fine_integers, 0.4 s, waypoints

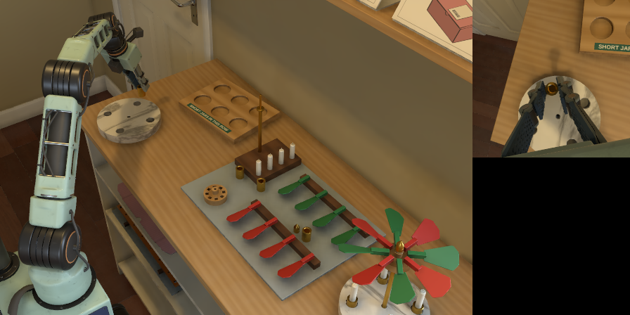R 504 502 973, 35 17 -92, 48 -88 2, 23. Base. Camera -91 -937 2019, 41 62 -67, 83 -56 -2
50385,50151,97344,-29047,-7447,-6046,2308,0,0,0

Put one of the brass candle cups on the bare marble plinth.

50119,52674,95861,-28940,-7647,-6095,46,-13,-3,0
